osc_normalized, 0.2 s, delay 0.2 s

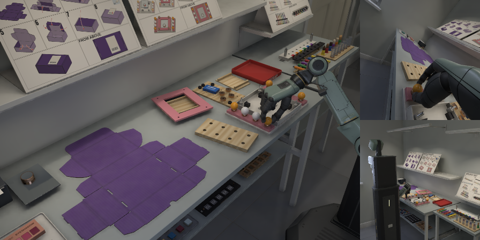R 197 -409 855, 24 -15 -96, 83 -47 28, 11, tips 22 35 148, 23 77 150, 8 54 76, -13 52 67. Base. Camera 1216 152 1623, -57 -59 -57, -71 71 -2

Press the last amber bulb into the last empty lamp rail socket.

[0.004, -0.002, -0.025, 0.000, 0.000, 0.000, 1.00, 0.000, 0.000, 0.000, 0.000, 0.000, 0.000, 0.000, 0.000, 0.000, 0.000, 0.000, 0.000, 0.000, 0.000, 0.000]
